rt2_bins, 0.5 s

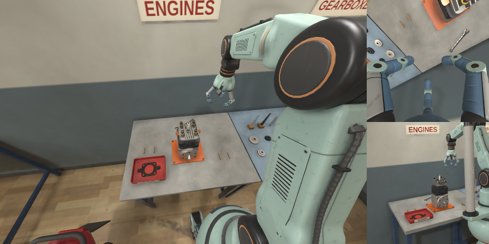R 505 -52 331, 1 -2 -100, 91 42 0, 63, tips 0 -40 142, 34 20 142, -34 20 142. Base. Head -8 50. Camera 47 199 744, 64 -9 -77, -14 -99 0

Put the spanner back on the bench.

1 128 128 128 128 128 128 141 128 128 128 128 128 128 128 128 128 128 128 128 128 128
